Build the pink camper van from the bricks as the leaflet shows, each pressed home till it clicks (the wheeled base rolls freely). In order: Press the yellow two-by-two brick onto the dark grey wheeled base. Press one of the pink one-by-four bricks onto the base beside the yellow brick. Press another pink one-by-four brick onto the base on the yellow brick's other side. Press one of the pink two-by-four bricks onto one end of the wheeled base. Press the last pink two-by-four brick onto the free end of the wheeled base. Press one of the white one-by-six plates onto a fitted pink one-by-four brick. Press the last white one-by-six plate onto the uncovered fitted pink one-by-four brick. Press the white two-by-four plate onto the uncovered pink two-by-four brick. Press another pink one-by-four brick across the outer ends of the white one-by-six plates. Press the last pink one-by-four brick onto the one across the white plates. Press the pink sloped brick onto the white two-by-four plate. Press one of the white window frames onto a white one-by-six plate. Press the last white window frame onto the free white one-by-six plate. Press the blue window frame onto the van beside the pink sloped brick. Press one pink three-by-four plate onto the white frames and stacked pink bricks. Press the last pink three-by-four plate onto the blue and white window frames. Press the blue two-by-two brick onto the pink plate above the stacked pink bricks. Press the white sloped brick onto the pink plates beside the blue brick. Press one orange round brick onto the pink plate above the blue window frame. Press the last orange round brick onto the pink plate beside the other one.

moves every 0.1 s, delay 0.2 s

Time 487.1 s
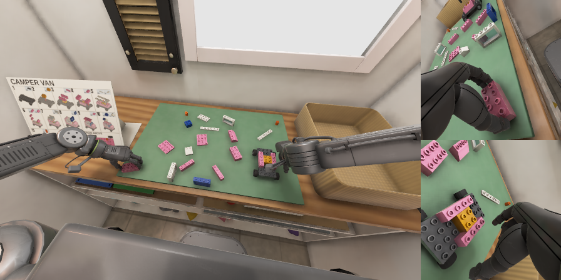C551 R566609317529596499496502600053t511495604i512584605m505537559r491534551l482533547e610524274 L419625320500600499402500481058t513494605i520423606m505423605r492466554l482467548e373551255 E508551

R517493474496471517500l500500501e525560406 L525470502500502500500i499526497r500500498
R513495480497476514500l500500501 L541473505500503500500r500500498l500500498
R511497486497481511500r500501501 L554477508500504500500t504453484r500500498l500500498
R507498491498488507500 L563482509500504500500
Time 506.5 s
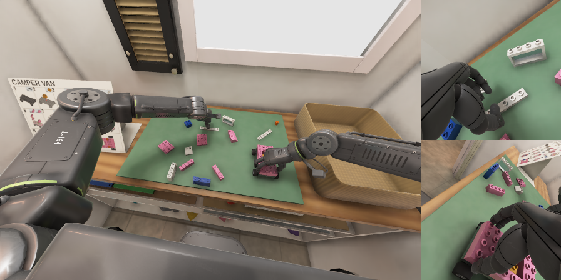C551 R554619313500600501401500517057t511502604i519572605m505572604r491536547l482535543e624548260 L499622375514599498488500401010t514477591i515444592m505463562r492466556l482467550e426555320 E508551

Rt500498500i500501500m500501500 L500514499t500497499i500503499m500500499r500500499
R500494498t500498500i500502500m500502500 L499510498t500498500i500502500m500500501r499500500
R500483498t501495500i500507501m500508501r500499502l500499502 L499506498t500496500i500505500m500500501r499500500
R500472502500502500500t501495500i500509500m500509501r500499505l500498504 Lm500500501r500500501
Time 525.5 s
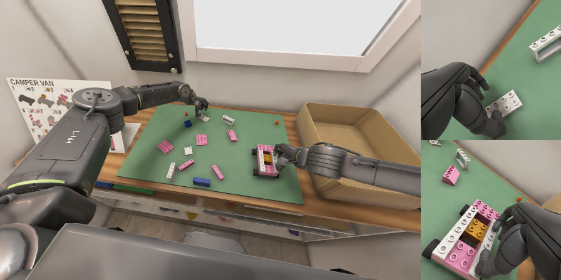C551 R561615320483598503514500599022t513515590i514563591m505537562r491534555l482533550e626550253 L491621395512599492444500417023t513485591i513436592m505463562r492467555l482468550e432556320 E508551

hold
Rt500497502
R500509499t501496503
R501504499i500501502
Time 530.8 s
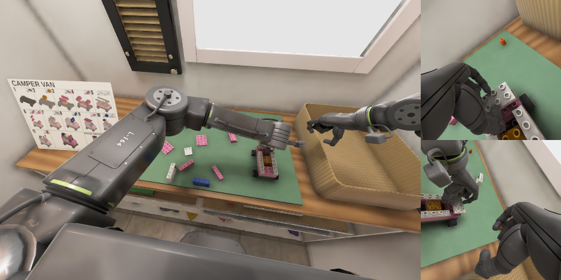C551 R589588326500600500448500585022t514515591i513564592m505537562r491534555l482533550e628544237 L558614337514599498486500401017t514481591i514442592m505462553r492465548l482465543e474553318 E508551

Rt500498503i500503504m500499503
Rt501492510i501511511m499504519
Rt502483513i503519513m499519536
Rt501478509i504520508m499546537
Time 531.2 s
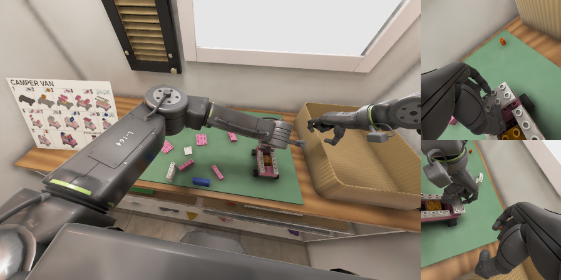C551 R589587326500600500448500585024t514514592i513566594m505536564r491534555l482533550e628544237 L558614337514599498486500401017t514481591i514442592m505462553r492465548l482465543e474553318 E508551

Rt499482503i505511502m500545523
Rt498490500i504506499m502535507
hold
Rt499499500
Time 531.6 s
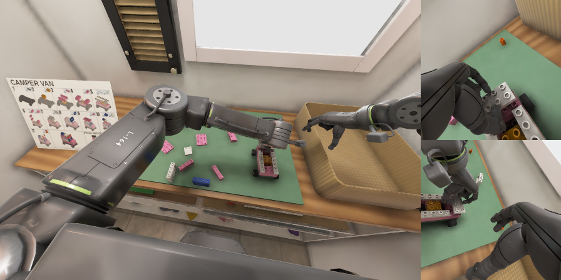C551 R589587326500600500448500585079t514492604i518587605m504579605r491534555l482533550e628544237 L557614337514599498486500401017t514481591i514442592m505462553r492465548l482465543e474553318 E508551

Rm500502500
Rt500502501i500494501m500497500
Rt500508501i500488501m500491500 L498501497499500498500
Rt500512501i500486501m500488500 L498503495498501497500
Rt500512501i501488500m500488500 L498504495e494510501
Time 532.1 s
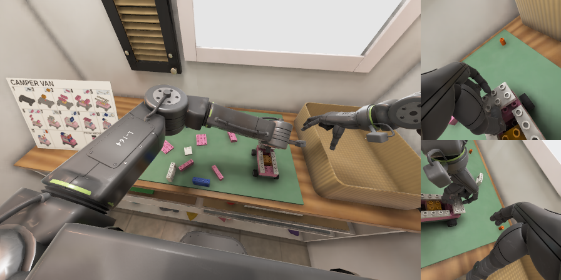C551 R589587326500600500448500585081t513490604i519586605m506587605r491534555l482533550e628544237 L557614337514599498486500401017t514481591i514442592m505462553r492465548l482465543e474553318 E508551

Ri500488500m500488500 L499503496e496512500
Ri500488500m500488500 Le499514499
Rt500503498i500488500m500488500 L499501498
Rt499507499i500488500m500488500 Le499511499
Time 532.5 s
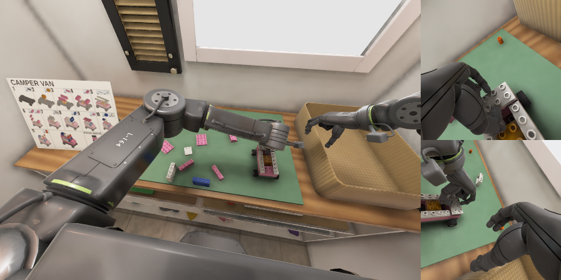C551 R589587326500600500448500585054t513504606i520569605m505572605r491534555l482533550e628544237 L557615336516599496485499401017t514481591i514442592m505462553r492465548l482465543e472556318 E508551

Rt500510500i500495500m500489500 L498501499
Rt500511500i500496500m500495500 L498501499
Rt500511500m500497500 L499502499
Rt500505500
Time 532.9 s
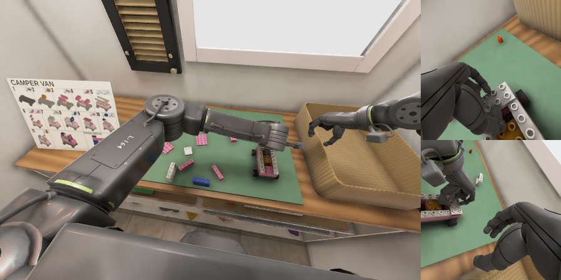C551 R589587326500600500448500585033t513511605i520557605m505558605r491534555l482533550e628544237 L557616336516599496485499401017t514481591i514442592m505462553r492465548l482465543e471559318 E508551

Rt500504499i500496499m500496499r500500499
Rt500502500i500499500m500499500r500499500
Rr500500501
Rt500506499i500498499m500498499r500500499l501500499
Rt500501500i500501500m500501500r500501500l501500500
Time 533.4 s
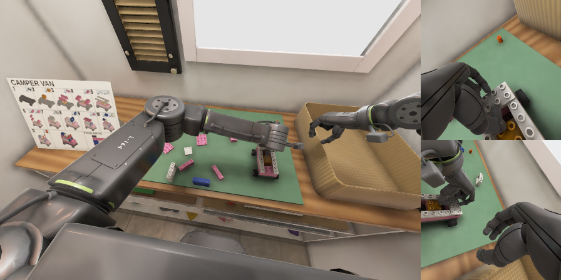C551 R589587326500600500448500585022t513520604i520554605m505555605r491534555l482533550e628544237 L557616336516599496485499401017t514481591i514442592m505462553r492465548l482465543e471560318 E508551

Rt500502500 Lt500487494i503514494m500500501r500499500l500500501
Rr500500501l500500501 Lt501478489i504522488
L499503499t502474486i505525484
L500508498t502474486i504526484l500500499
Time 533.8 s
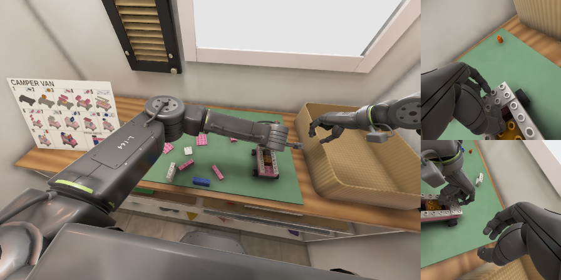C551 R589587326500600500448500585020t513523604i520555605m505555605r492534555l482533550e628544237 L557616336516599497485499401017t514481591i515442592m505462553r492465548l482465543e471560318 E508551

L500512498m500500499e500511498
L500515498t503474486r500499499e501516497
L500516499t503474487e500516497
Le502513497
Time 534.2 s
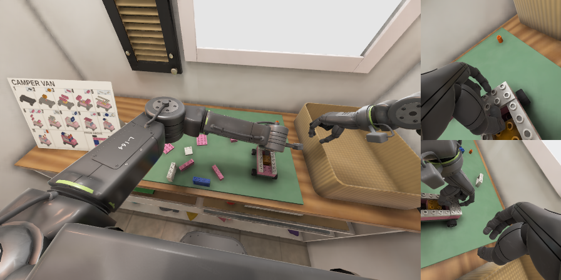C551 R589587326500600500448500585020t513523604i520555605m506556605r492534556l482533550e629544238 L558617336516599497485499401016t514480591i516441592m505462553r492464548l482465543e472561319 E508551

L500513499
hold
hold
hold
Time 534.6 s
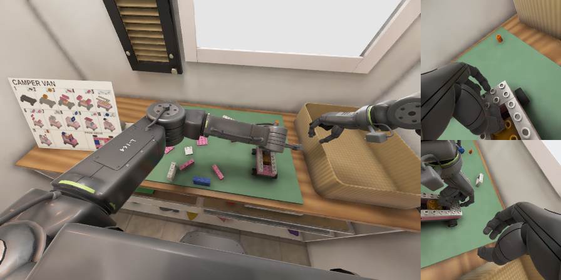C550 R589587327500600500448500585020t513523604i520555605m506556605r492534556l482533550e629544239 L558618337517599497485500401016t514480590i516440590m505462553r492463547l482465543e472564318 E508551

L500512499
Lt503477491i503525488
L500509499t501489497i501513496
L500505499t500501500i500501500
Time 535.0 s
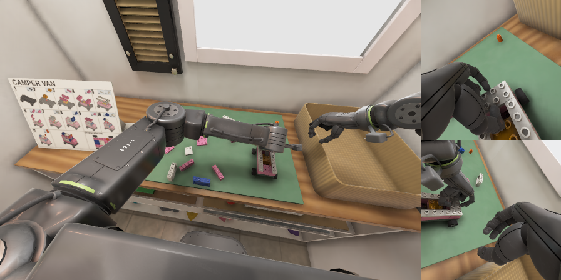C551 R589587327500600500448500585020t513523604i520555605m506556605r492534556l482533550e629544239 L558618337517599497485500401016t514480589i516440590m505462553r492463547l482465543e472564318 E508551

L500502499i500499501
L500499499t500502500i500498501
R494502500499495499500 L499496498t500503500i500497500
R487508502497489498500 Li500498500
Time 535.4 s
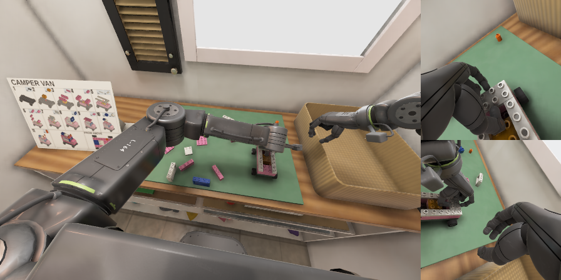C551 R589587326500600500448500585020t513523604i520555605m506556605r492534556l482533550e628544238 L558618336516599496485499401017t514481589i516439590m505462553r492463547l482465543e471564317 E508551

R478516506495480496500 L498487498t500502500m500500501r500501501l500500501
R470523510494473494500 L498475499t500502501i499500501m500501505r500500503l501502502
R465528512493467492500 L486468495500507499500i498500501m500502506r500501504l501501504e483470509
R461530512493464491500 L470469487500515499500m500501506r500503504l500501503e464456513
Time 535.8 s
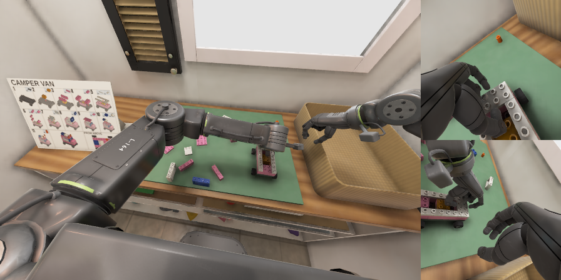C551 R585591328503600496436505576020t513523604i520555605m506556605r492534556l482533550e628543242 L557616336516599497485499401021t514483589i516437591m505462553r492464548l482466543e471563318 E508551

R461529511494464491500 L453479480500523499500m500500505r500502504l500500502e443459514
R462527510495466491500 L443489475499527499500r500501504l500500503e430474509
R468523508497471492500 L438498473499530499500e424493503
R475519506498477494500 L437503472499531499500m500500501
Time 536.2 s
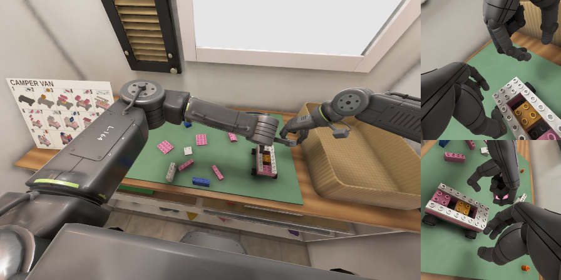C551 R572601332516598492412518543020t513523604i520555605m506556605r492534556l482533550e622541260 L547607331517598494468500405022t514485590i514437591m505464561r492466553l482467547e461551321 E508551

R484513504499485496500 L438507472499531499500r500500501l500500501
L440509472499530499500l500500501
L444512474499528499500
L449513477498526499500e443497479
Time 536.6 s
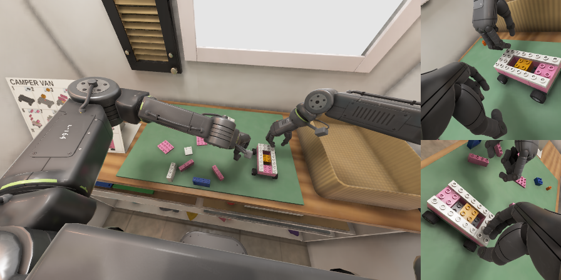C551 R565607334525597494405525519020t513523604i520555605m506556605r492534556l482533550e615542273 L527607322515598488437500423022t514485590i514437591m505464562r492466555l482467549e435549321 E508551

L459514481498521499500e457496482
L468515486499516500500e470498486
L480512491499510500500e483500491
L490507494e492499496
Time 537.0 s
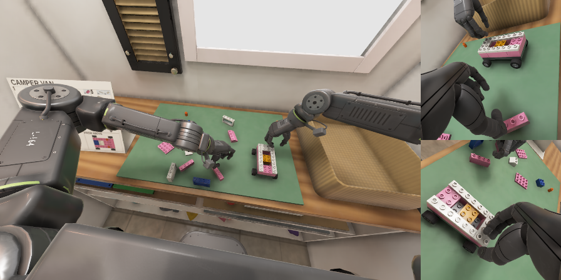C551 R565608334525597495405526518020t513523604i520555605m506556605r492534556l482533550e615542274 L511612315512598483418501443022t514485590i514437591m505464562r492466555l482467550e415550314 E508551

hold
L499501498500501500500
hold
hold
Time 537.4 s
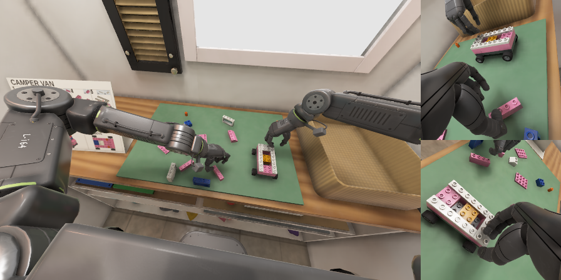C551 R565608334525597495405526518020t513523604i520555605m506556605r492534556l482533550e615542274 L507615313511598482414500449022t514485590i514437591m505464562r492466555l482467550e410549312 E508551

R499499499 Lt500500501i500499501
Lt500502505i500495506m500500506
Lt501510512i502487512m499496522
Lt501519513i502479512m499476538
Lt501522508i505481506m498456535
Lt499516502i505491502m500453521
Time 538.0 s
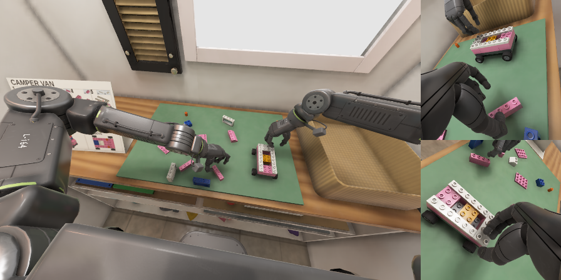C551 R565608334525597495405526518020t513523604i520555605m506556605r492534556l482533550e615542274 L507615313511598482414500449033t514490599i514427601m506463577r492466555l482467550e410549312 E508551

Lt498508499i504496499m502470505
Lm502485500
hold
R499501499 Lt499496501i501503500m501505500
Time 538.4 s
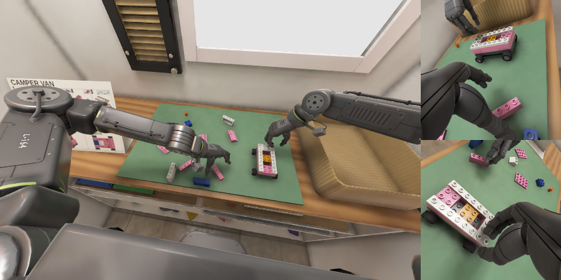C551 R565608334525597495405526518020t513523604i520555605m506556605r492534556l482533550e615542274 L507615313511598482414500449081t514510604i519413605m504415605r492466555l482467550e410549312 E508551

R499504499 L499501499t500490501i501508500m500512500
R499506498 L499503499t500488501i500509500
R500505498501500499500 L499504499t500488500i500507499m500512500
R500502499 L500504499t500489500i500508499m500512500
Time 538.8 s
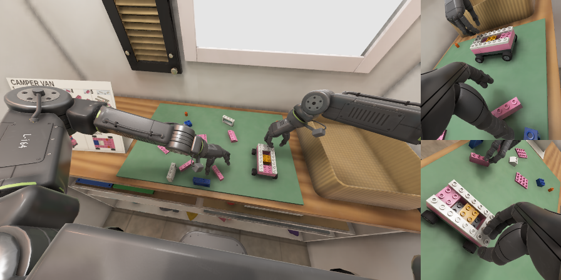C551 R565609334525597495405526518020t513523604i520555605m506556605r492534556l482533550e615542274 L507615313511598482414500449071t513503605i520420607m505420605r492466555l482467550e410549312 E508551

L500504499t500489500i500510500m500512500
L500504499t500488500i500511500m500512500
L500504499t500489500i500511500m500505500
L500504499t500497500i500505500m500504500
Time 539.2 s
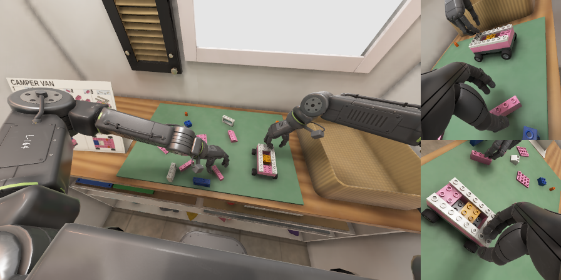C551 R565610334526597495405526518020t513523604i520555605m506556605r492534556l482533550e615543274 L507617313511598482414500449045t513490605i520431606m505434605r492466555l482467550e410551312 E508551

L500504499t500497500i500504500m500502500
L499504500t500498499i500502499m500504499
L499505499t499500500i500502500m500501500
L499505499t500499500
